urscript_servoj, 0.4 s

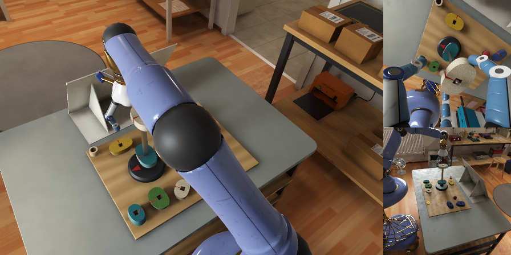R joints -24 35 -53 80 26 78 81, 553 -91 262, -1 -4 -100, -34 -94 4, 94, tips 0 -52 147, 50 25 146, -51 25 147. Torso joints 503. Base. Camera 115 278 861, 37 -56 -74, -79 -61 6
servoj([-0.4241, 0.6121, -0.9244, 1.3933, 0.4454, 1.3667, 1.4171])
rq_move(87)
set_thumb([0.000, -0.052, 0.147])
set_index([0.050, 0.025, 0.146])
set_middle([-0.051, 0.025, 0.147])
set_torso([0.503])
set_base([0.000, 0.000, 0.0000])

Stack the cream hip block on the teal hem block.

servoj([-0.4670, 0.6566, -0.9289, 1.4547, 0.4187, 1.2758, 1.4410])
rq_move(113)
set_index([0.038, 0.022, 0.146])
set_middle([-0.039, 0.022, 0.146])
set_base([0.000, 0.000, 0.0001])
